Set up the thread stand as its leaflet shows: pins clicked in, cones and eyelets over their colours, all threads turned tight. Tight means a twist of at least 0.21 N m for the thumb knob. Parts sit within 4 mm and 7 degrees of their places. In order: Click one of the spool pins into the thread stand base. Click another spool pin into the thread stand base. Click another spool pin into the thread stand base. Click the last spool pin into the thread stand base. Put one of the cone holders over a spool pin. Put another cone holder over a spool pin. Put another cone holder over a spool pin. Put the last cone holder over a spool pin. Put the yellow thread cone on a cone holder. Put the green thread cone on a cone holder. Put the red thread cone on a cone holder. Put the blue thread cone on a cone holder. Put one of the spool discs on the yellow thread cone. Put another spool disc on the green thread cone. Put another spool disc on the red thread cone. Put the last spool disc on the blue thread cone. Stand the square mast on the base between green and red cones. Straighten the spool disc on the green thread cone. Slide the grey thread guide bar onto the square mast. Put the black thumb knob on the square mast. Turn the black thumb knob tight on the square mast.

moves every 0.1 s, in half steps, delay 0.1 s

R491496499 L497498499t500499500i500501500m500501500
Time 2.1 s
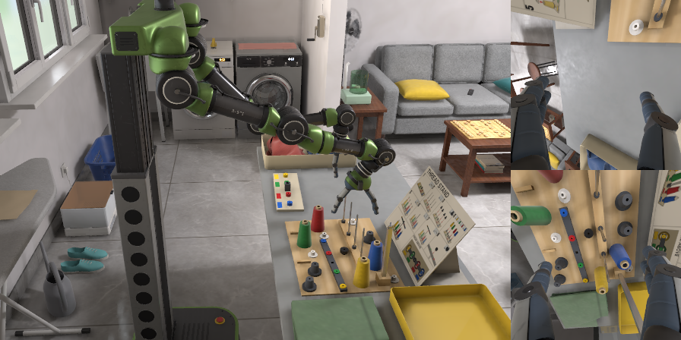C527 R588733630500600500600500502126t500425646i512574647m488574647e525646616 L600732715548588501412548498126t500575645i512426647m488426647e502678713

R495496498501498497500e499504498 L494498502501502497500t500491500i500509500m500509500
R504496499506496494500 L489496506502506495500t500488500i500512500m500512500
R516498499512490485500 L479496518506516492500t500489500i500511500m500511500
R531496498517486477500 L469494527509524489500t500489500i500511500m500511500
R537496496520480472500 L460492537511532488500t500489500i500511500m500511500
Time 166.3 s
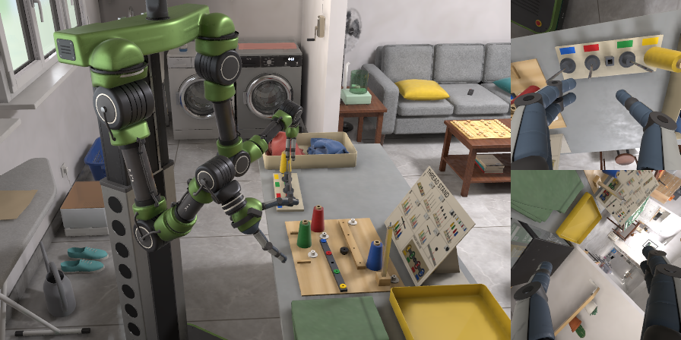C527 R519677515584550521519435574126t500425646i512574647m488574647e427701550 L539730739501600500518500598057t500538645i512464647m488463647e477702665

L508518362
L508518362500504500500
L508518364
L510520363
L510520363498502501500
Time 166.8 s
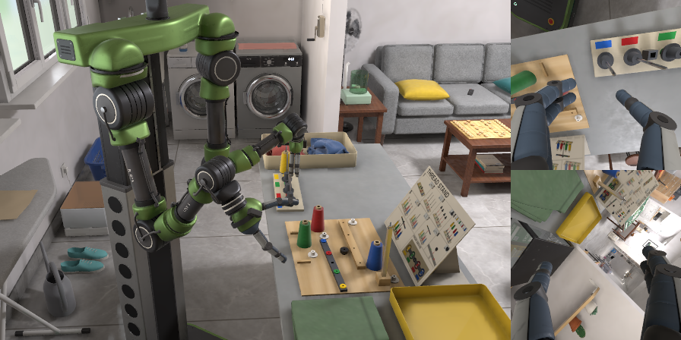C527 R519677514584550521519435574126t500425646i512574647m488574647e427701550 L541734709501600501520499598057t500538645i512464647m488463647e464702654

L510522363
L510522363498504501500
L510524363
L510522363
L511524365497502499500
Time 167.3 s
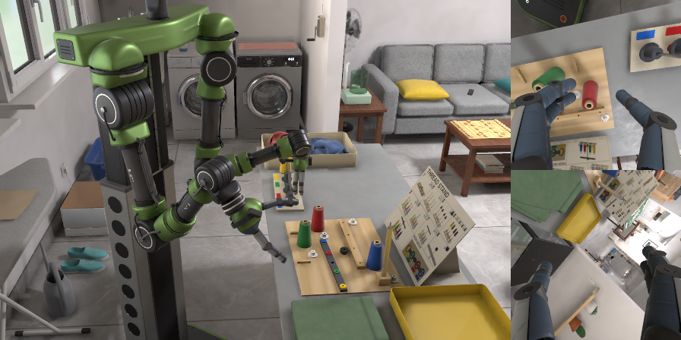C527 R519677514584550521519435574126t500425646i512574647m488574647e427701550 L544738679500600501522499598057t500538645i512464647m488463647e456701656

L510530368
L511536378498502501500
L508540406
L505538441496502501500
L501526472
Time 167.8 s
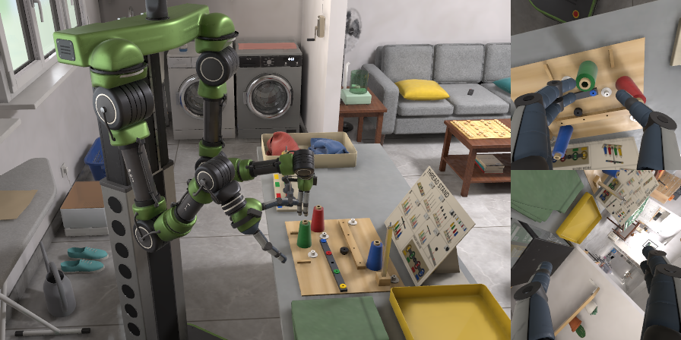C527 R519677514584550521519435574126t500425646i512574647m488574647e427701550 L546745652500600501523499597057t500538645i512464647m488463647e460702659

hold
hold
L500500500500500500500
hold
hold
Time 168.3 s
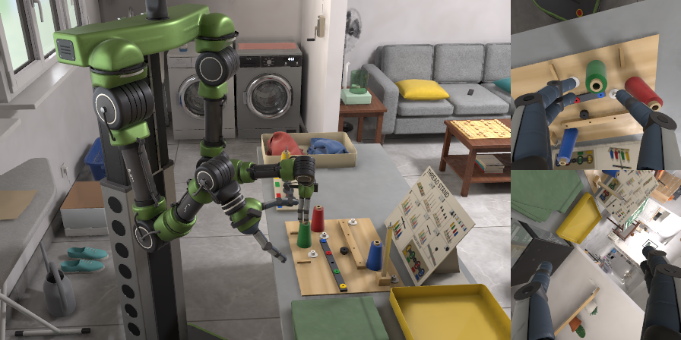C527 R519677514584549521519435574126t500425646i512574647m488574647e427701550 L546749649500600500524500597057t500538645i512464647m488463647e460702659

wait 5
L499500503
hold
hold
hold
L499514503
L497532503
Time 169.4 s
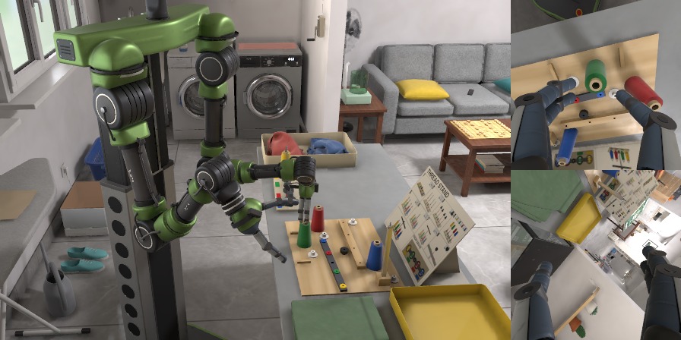C527 R519677514584550521519435574126t500425646i512574647m488574647e427701550 L546749649500600500524500597057t500538645i512464647m488463647e461702659

L497554503
L499566503
L498560501
L498544501
L498524501
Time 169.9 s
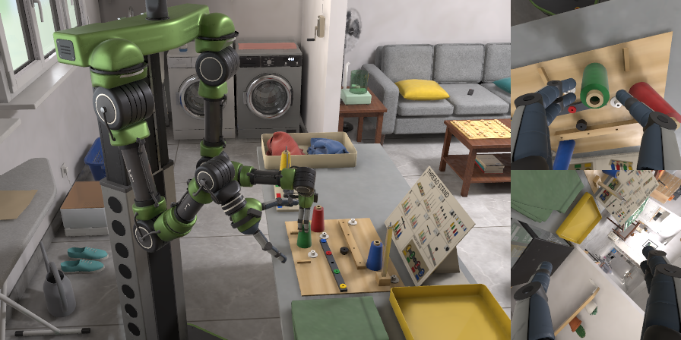C527 R519677514584550521519435574126t500425646i512574647m488574647e427701550 L546760649500600500524500597057t500538645i512464647m488463647e460702659

hold
hold
hold
Lt500496500i500504500m500504500
Lt500488500i500512500m500512500
Li500512500m500512500
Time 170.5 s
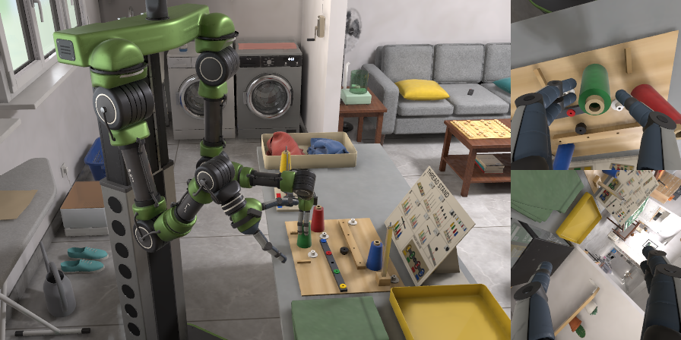C527 R519677514584549521519435574126t500425646i512574647m488574647e427701550 L546763649500600500524500597053t500536645i512465647m488465647e460702659

Lt500499500i500501500m500501500
Lt500496499i500503499m500503499
Lt500491498i500507498m500506498
Lt500486496i500511497m500511497
Lt500488497
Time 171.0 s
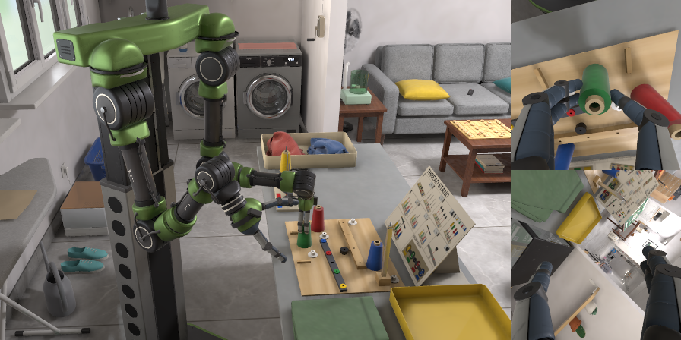C527 R519677514584550521519435574126t500425646i512574647m488574647e427701550 L546763649500600500524500597036t500527645i512473646m488474646e460702659

Li500511498
hold
hold
L498482501m500509498
L498462505
L496434527500494500500
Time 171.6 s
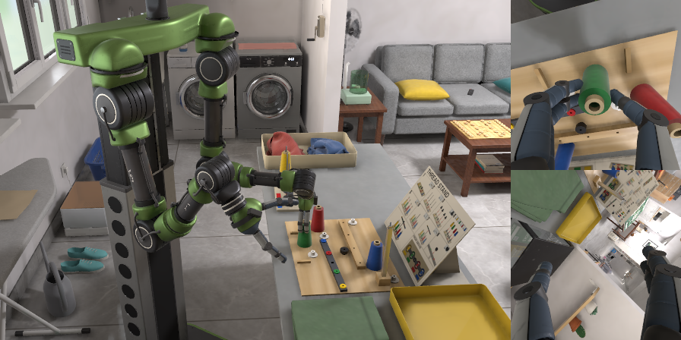C527 R519677514584550521519435574126t500425646i512574647m488574647e427701550 L546761649500600500524500597035t500527644i512474646m488474646e460702659

L494414555500488500500
L491406584500482500500
L488410599500480500500
L486416608500478500500
L488418612500478500500
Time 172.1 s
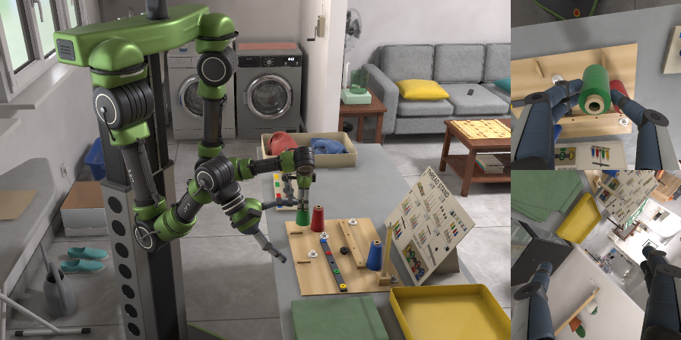C527 R519677514584549521519435574126t500425646i512574647m488574647e427701550 L545744663500600499514501599035t500527644i512474647m488474646e458702658

L488420614502476499500
L489420616503476501500
L488424618503476501500
L487428621503476501500
L485434623500476500500
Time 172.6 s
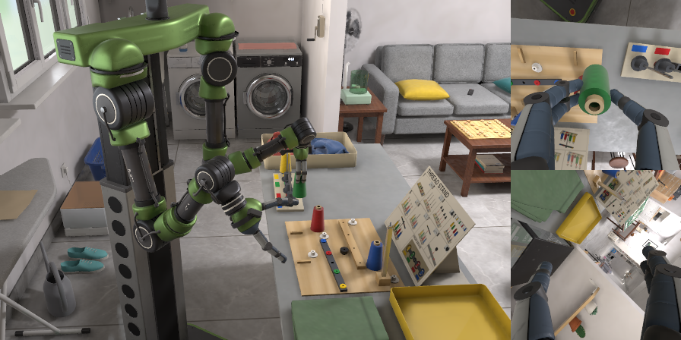C527 R519677514584549521519435574126t500425646i512574647m488574647e427701550 L543727688500600499496501600035t500527644i512474647m488474646e463702656

L486440625502476499500
L487446629502476499500
L486454632503474501500
L487460634501474502500
L485468636501474502500
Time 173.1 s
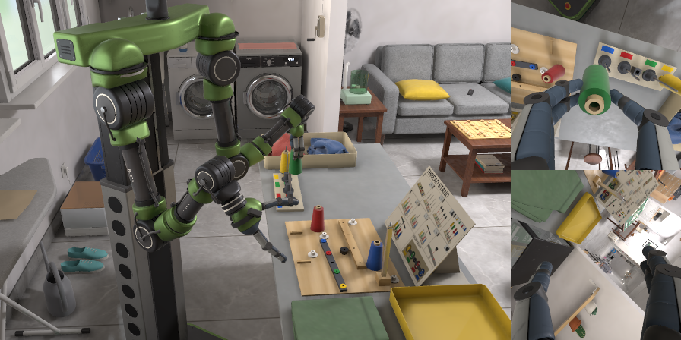C527 R519677514584549521519435574126t500425646i512574647m488574647e427701550 L540715716500600499478501597035t500527644i512474647m488474646e477702661

L485476636502476499500
L486486638502476499500
L484492639502476499500
L484496639502476499500
L485504634502478499500
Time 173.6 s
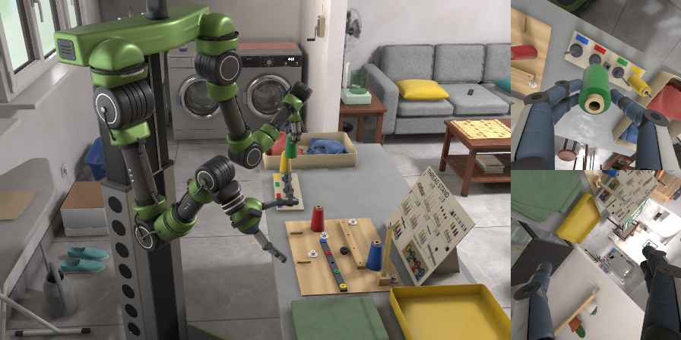C527 R519677515584550521519435574126t500425646i512574647m488574647e427701550 L538711745500600499460501592035t500527644i512474647m488475646e489698676

L486512625502478499500
L488522595502484499500
L491528560502490499500
L494522525
hold
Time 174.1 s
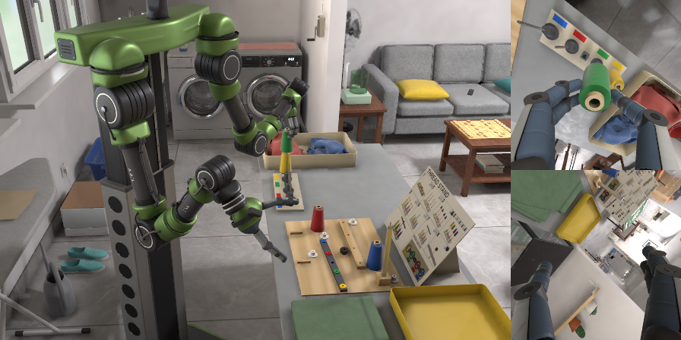C527 R519677515584550521519435574126t500425646i512574647m488574647e427701550 L536716767500600499449501586034t500526644i512474647m488476646e495692690

hold
hold
hold
L498498501
Li500511497m500506499
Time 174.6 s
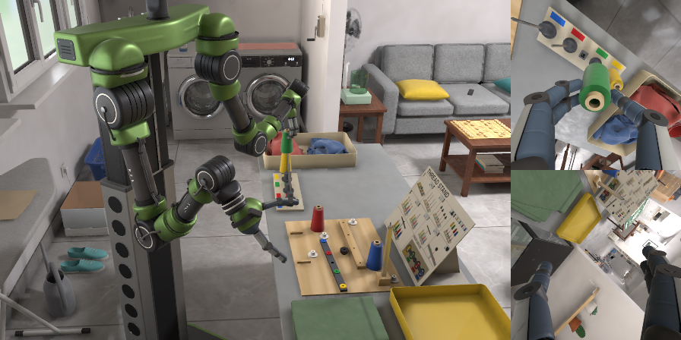C527 R519677515584550521519435574126t500425646i512574647m488574647e427701550 L536716768500600500449500586034t500526644i512474647m488476646e495692690

hold
hold
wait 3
L497496497
hold
hold
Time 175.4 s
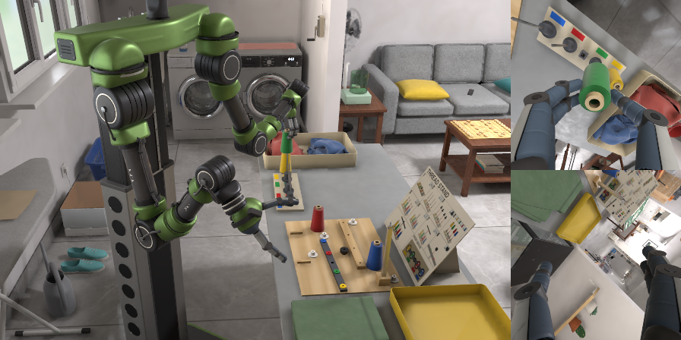C527 R519677515584550521519435574126t500425646i512574647m488574647e427701550 L536716768500600500449500586034t500526644i512474647m488476646e495692690

hold
L498504501497500499500
L498512501497500497500
L499528503
L498546501
L497572499
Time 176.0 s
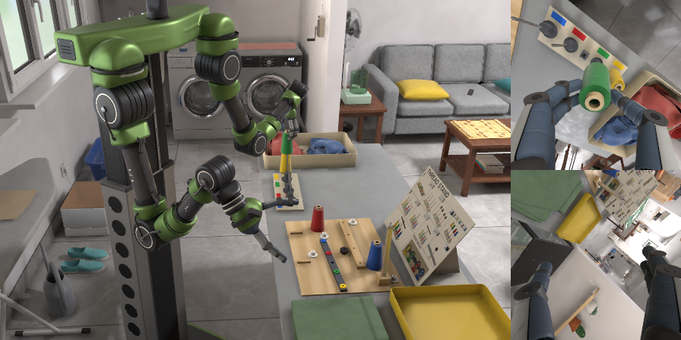C527 R519677515584550521519435574126t500425646i512574647m488574647e427701550 L536718768501600498449502586034t500526644i512474647m488476646e494692690

L497592499
L497608499
L500610500
L497600499
L497586499
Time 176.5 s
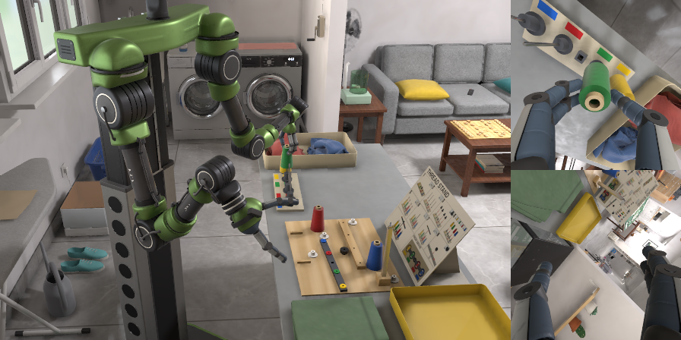C527 R519677515584550521519435574126t500425646i512574647m488574647e427701550 L536738768501600498449502586034t500526644i512474647m488476646e492694687

L497562499
L497540499
L497518499
hold
hold
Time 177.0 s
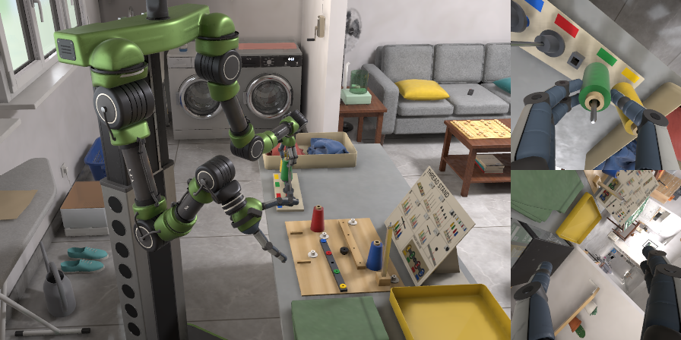C527 R519677515584550521519435574126t500425646i512574647m488574647e427701550 L536752768501600498449502586034t500526644i512474647m488476646e491695686

hold
Lt500495499i500506498m500503499
Lt500501500i500501500m500501500
Lt500501500i500498500m500498500
Lt500502500i500497500m500497500
Lt500503500i500496500m500496500
Lt500507500i500493500m500492500
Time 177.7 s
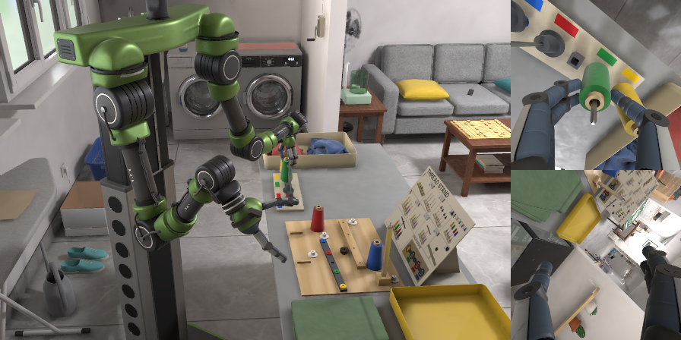C527 R519677515584550521519435574126t500425646i512574647m488574647e427701550 L536752768502600498449502586038t500528645i512472647m488474646e491695686

hold
Lt500505501i500496500m500494500
hold
hold
hold
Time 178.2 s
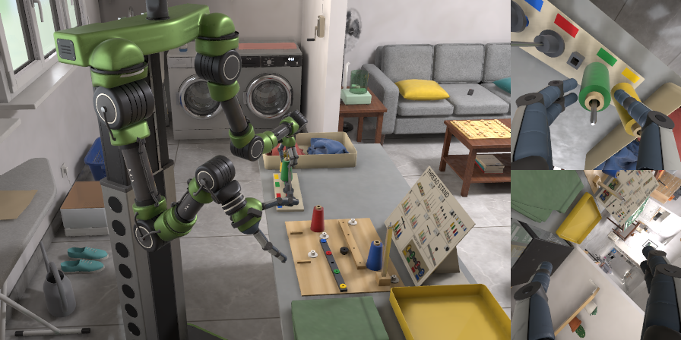C527 R519677515584550521519435574126t500425646i512574647m488574647e427701550 L536752768502600498449502586054t500536646i512465647m488465646e491695686

hold
L498484501t500502500i500498500m500498500
L498464501
L498434501
L499412496
L502402482
L508406461500504500500
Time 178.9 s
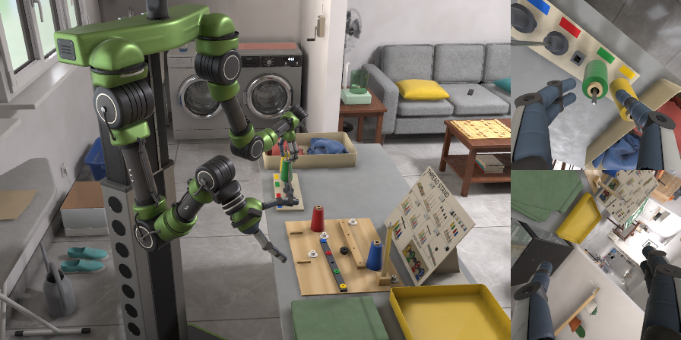C527 R519677515584550521519435574126t500425646i512574647m488574647e427701550 L536743768502600499449502586057t500538646i512464647m488464646e491695686

L518430428500510500500
L527456400500514500500
L530482380498516501500
L532498373498516501500
L532510373500516500500
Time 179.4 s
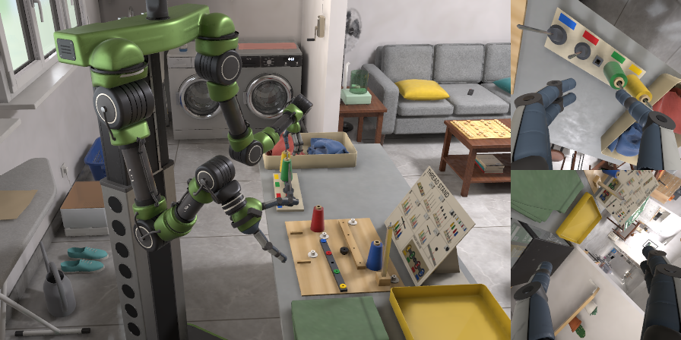C527 R519677515584550521519435574126t500425646i512574647m488574647e427701550 L541729752502600499455502589057t500538646i512464647m488464646e490697678

L533518374500518500500
L533522374500518500500
L533522374500518500500
L533524374500516500500
L533526374498516501500
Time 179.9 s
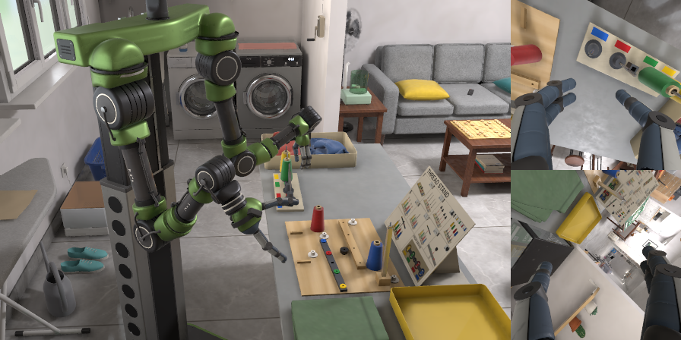C527 R519677514584550521519435574126t500425646i512574647m488574647e427701550 L548732728501600499465501594057t500538646i512464647m488464646e483701665

L534526376498516501500
L534526376500518500500
L534528376500518500500
L534528376500518500500
L531534381498516501500
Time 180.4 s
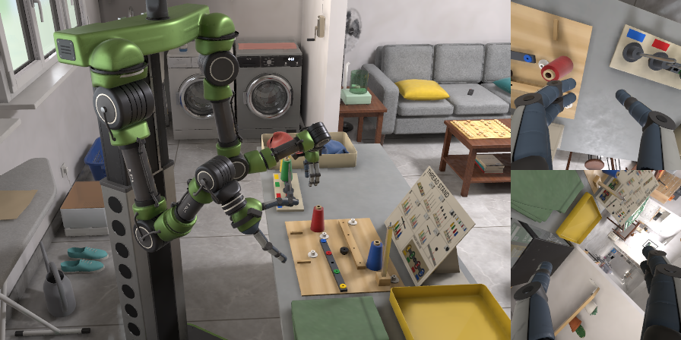C527 R519677514584550521519435574126t500425646i512574647m488574647e427701550 L556739698500600500479500598057t500538646i512464647m488464646e478702659

L528540391498514501500
L519542419497510499500
L513538451499506498500
L505524479
L500512494
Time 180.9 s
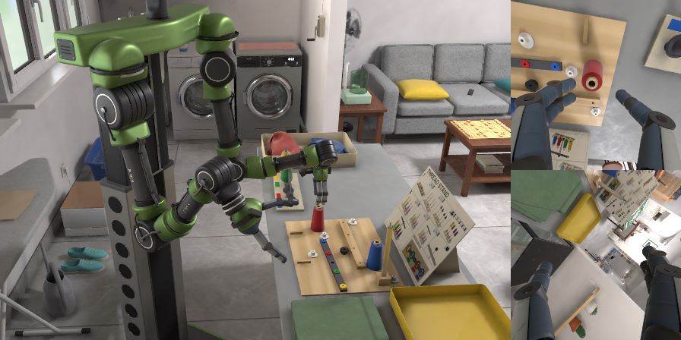C527 R519677514584550521519435574126t500425646i512574647m488574647e427701550 L562747677500600500488500599057t500538646i512463647m488464646e478702657

hold
L498500501498502501500
hold
hold
hold
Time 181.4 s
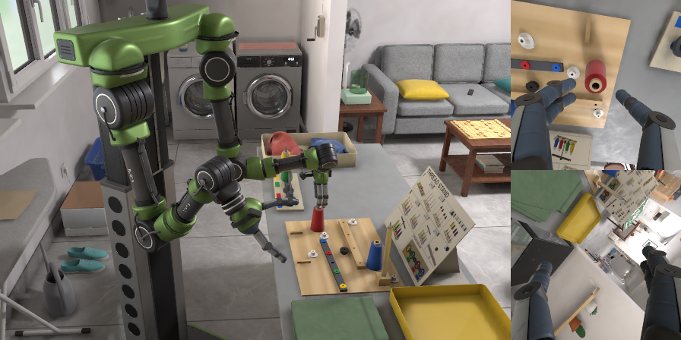C527 R519677514584550521519435574126t500425646i512574647m488574647e427701550 L562749676500600500489500599057t500538646i512463647m488464646e478702657

hold
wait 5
L499514503
L499532503
L499556503
L496566501
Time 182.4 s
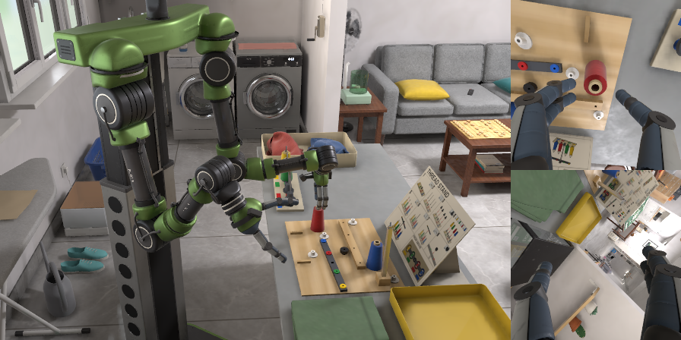C527 R519677514584550521519435574126t500425646i512574647m488574647e427701550 L562752676500600500489500599057t500538646i512464647m488464646e478702657

L496560501
L498544501
L498524501
hold
hold
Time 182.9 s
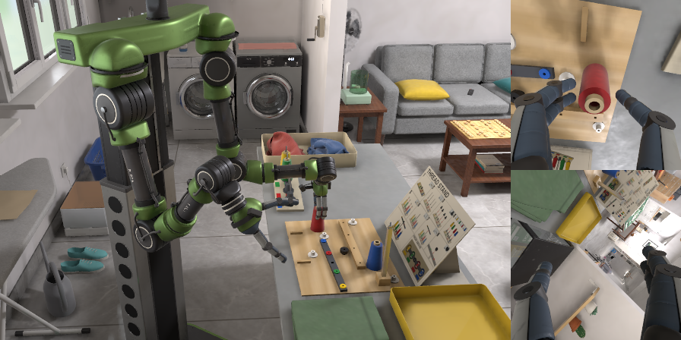C527 R519677514584550521519435574126t500425646i512574647m488574647e427701550 L562763676500600500490500599057t500538646i512463647m488464646e478702657

hold
Lt500496500i500504500m500504501
Lt500488500i500512500m500512501
Lt500488500i500512500m500512500
Lt500497500i500502500m500502500
Lt500495498i500503499m500504499
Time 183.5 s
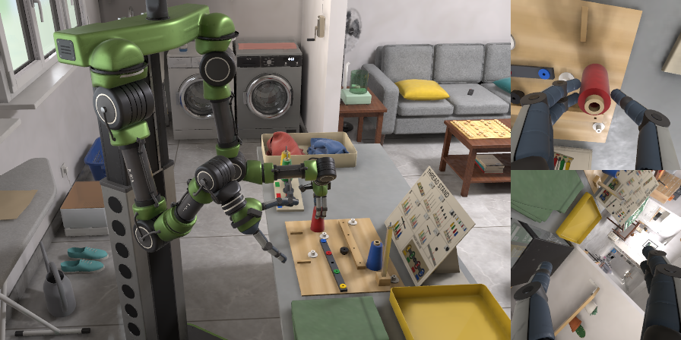C527 R519677514584550521519435574126t500425646i512574647m488574647e427701550 L562763676500600500490500599039t500529646i512472647m488472647e478702657

Lt500490497i500507498m500508498
Lt500488496i500509497m500510497
Li500508498
Lt500488497i500510498m500511497
hold
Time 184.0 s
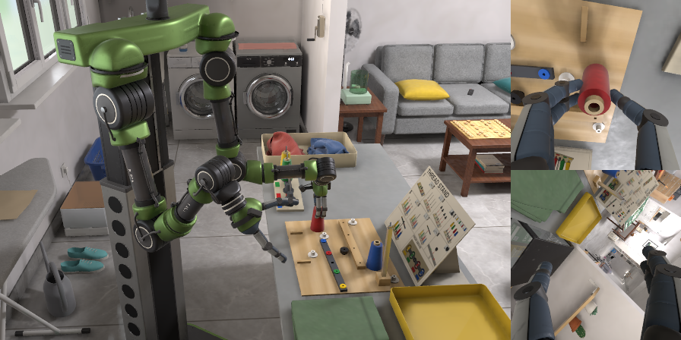C527 R519677514584550521519435574126t500425646i512574647m488574647e427701550 L562763676500600500490500599035t500526644i512474646m488473646e478702657

hold
L498482501
L499466503
L492436513
L485414531
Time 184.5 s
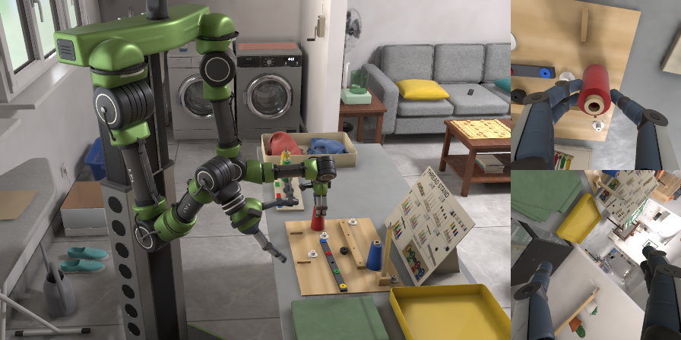C527 R519677514584550521519435574126t500425646i512574647m488574647e427701550 L562761676500600500490500599035t500526645i512474646m488473646e478702657

L476398548
L472394560
L469396570
L468400574
L465404577
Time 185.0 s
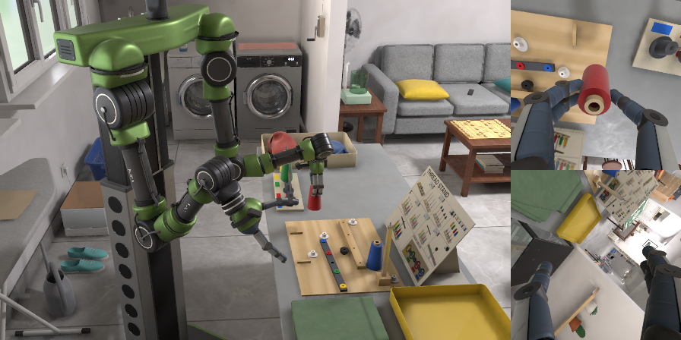C527 R519677514584549521519435574126t500425646i512574647m488574647e427701550 L558740686500600499490501599035t500526645i512474646m488473646e476702658

L464406580
L462412587
L460418592
L458432599
L455444604
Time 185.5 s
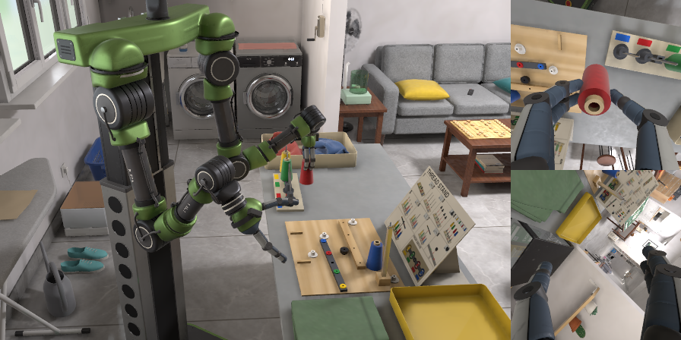C527 R519677514584549521519435574126t500425646i512574647m488574647e427701550 L551721704500600499490501599035t500526645i512474646m488473646e479702660

L454464611
L452482614
L454502613
L456514606
L463516584
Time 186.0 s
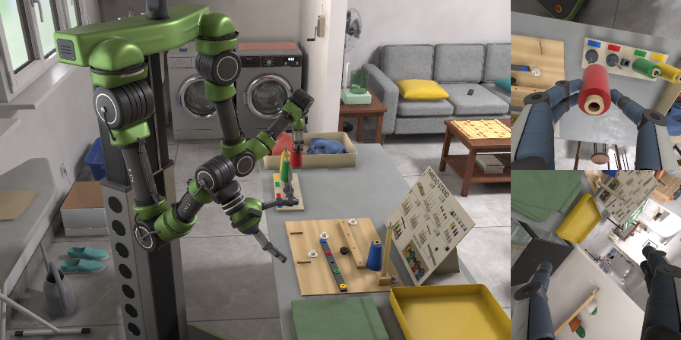C527 R519677515584550521519435574126t500425646i512574647m488574647e427701550 L542714728500600499490501599035t500526645i512474646m488473646e483701667

L473512558
L485506531
hold
hold
hold
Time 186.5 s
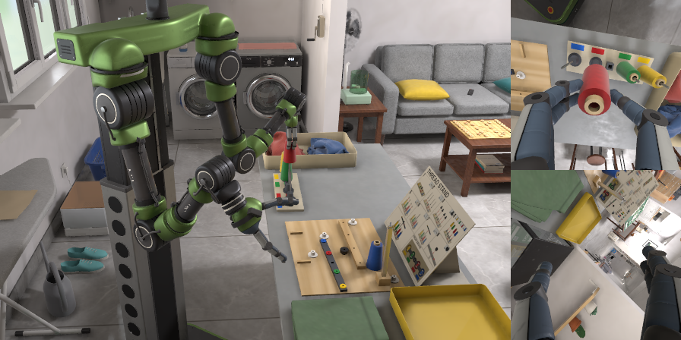C527 R519677515584550521519435574126t500425646i512574647m488574647e427701550 L537717741500600499490501599035t500526645i512474646m488473646e483700671

hold
hold
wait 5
L497508499
L497520499499500503500
L497538499
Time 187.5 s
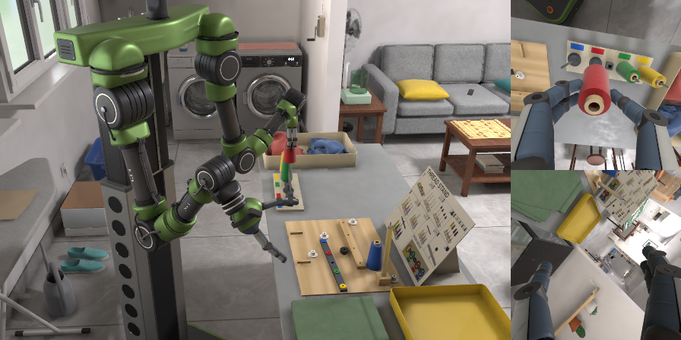C527 R519677515584550521519435574126t500425646i512574647m488574647e427701550 L537717740500600500489500599035t500526645i512474646m488473646e483700670

L497554499
L497574499
L497594499
L497604499
L497608499
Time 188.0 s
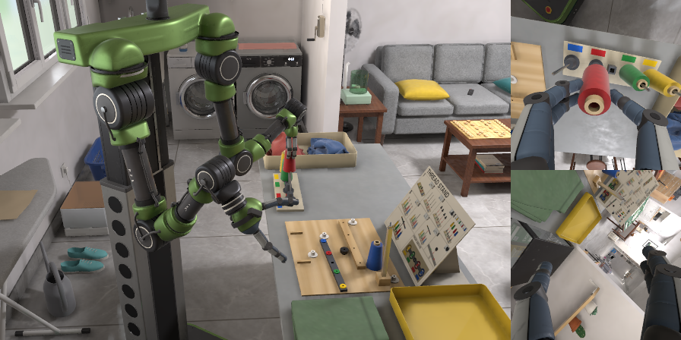C527 R519677515584550521519435574126t500425646i512574647m488574647e427701550 L537730740498600499489501599035t500526645i512474646m488473646e480701667

L496598499
L496582501
L496558501
L498538501
L497518499
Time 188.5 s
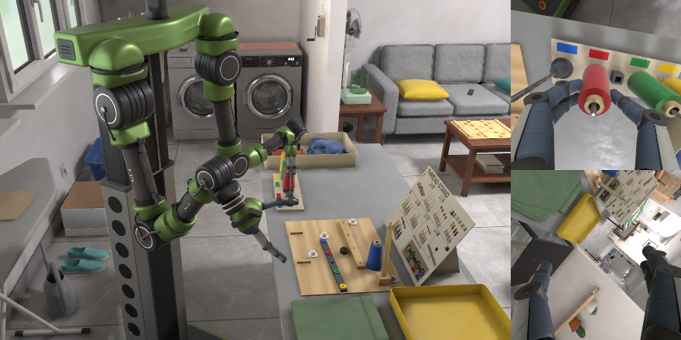C527 R519677515584550521519435574126t500425646i512574647m488574647e427701550 L537750740498600499489501599035t500526645i512474646m488473646e477702665

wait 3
Lt500495499i500505499m500506499
Lt500500499i500501500m500501500
Lt500501500i500498500m500498500
Lt500502500i500497500m500497500
Lt500503500i500496500m500496500
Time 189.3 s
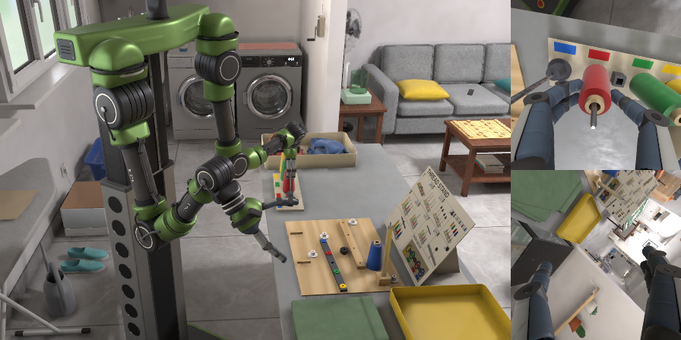C527 R519677514584550521519435574126t500425646i512574647m488574647e427701550 L537753740498600499490501599038t500528645i512473646m488472647e477702664

Lt500507500i500493500m500494500
hold
Lt500504501
Lt500502501
hold
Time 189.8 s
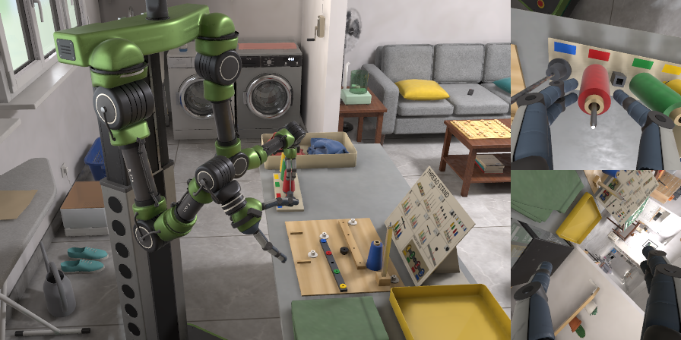C527 R519677514584550521519435574126t500425646i512574647m488574647e427701550 L537753740498600499490501599053t500536646i512466646m488465647e477702664

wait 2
L498484501t500502500i500497500m500498500
L498464501
L498434501t500502500
L499412496
L506400485500502500500
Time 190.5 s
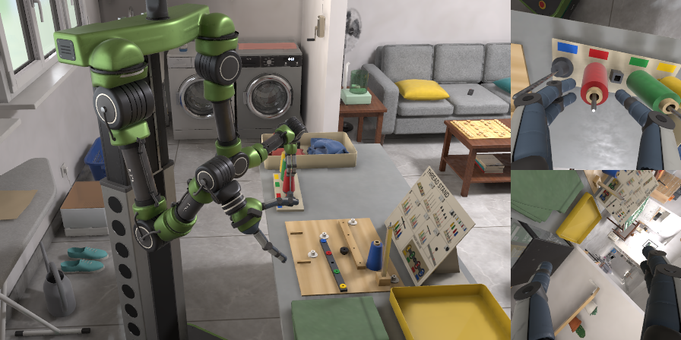C527 R519677515584550521519435574126t500425646i512574647m488574647e427701550 L537746740499600499489501599057t500537646i512463646m488464646e477702665

L515404465500504500500
L533432436500510500500
L548462407500514500500
L560490391498518501500
L563504383497518499500
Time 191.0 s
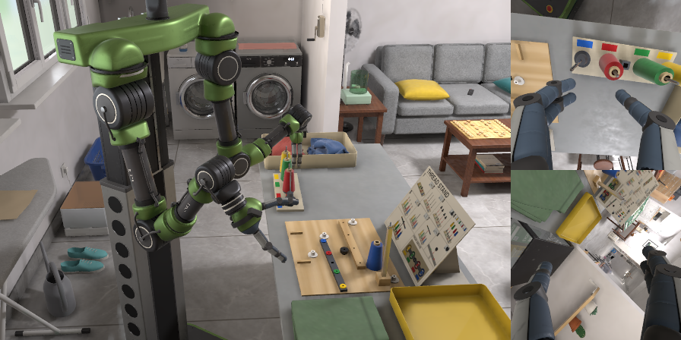C527 R519677515584550521519435574126t500425646i512574647m488574647e427701550 L543731729499600500496500600057t500538646i512463646m488464646e478702664

L563510383497518499500
L563512383499518498500
L562512386499518498500
L562514386499518498500
L564514385497520499500
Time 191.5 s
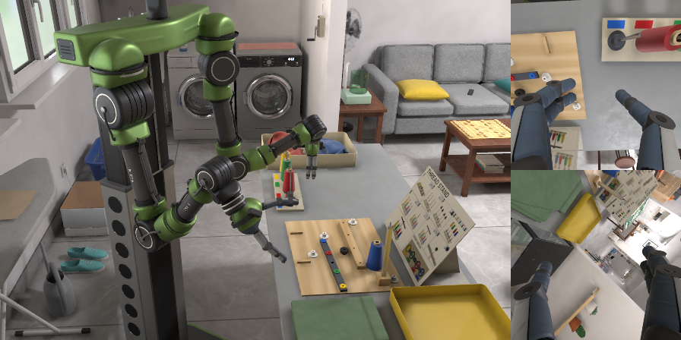C527 R519677514584550521519435574126t500425646i512574647m488574647e427701550 L557733703499600500509500600057t500538646i512463646m488464646e478702660

L563512383498520501500
L563512383497518499500
L564512385499518498500
L562512386499518498500
L562512386499520498500
